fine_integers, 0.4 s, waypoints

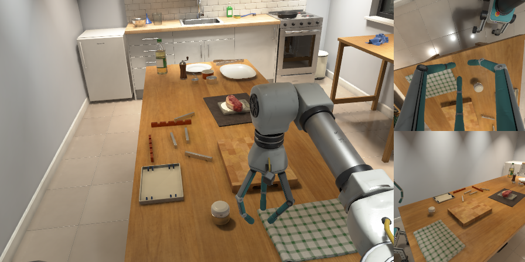R 440 -396 244, 0 0 -100, 40 92 0, 40, tips 0 -18 199, 27 16 199, -27 16 199. Base. Camera -144 -420 783, 84 26 -47, 27 -96 -4
43987,-39621,24418,-6467,-30742,15,4038,0,-1766,19926,2686,1559,19922,-2686,1561,19922,0,0,0

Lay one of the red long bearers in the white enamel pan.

43989,-39663,24397,-6472,-30729,11,4064,0,-1797,19959,2699,1548,19917,-2698,1549,19917,2022,11333,-1333
